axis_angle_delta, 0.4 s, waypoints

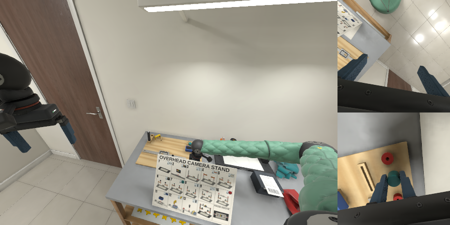R 579 -352 49, 0 0 -100, -87 49 0, 26. L 500 253 538, 0 0 -100, 0 100 0, 110. Base. Camera 149 -27 797, 83 -25 -50, -29 -96 0

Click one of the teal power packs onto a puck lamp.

right position: -1.5 -12.4 8.6; rotation: -0.46 0.89 -0.02 0.8; gripper: 0.0
left position: -0.1 -0.1 0.0
base: 0.0 0.0 0.0
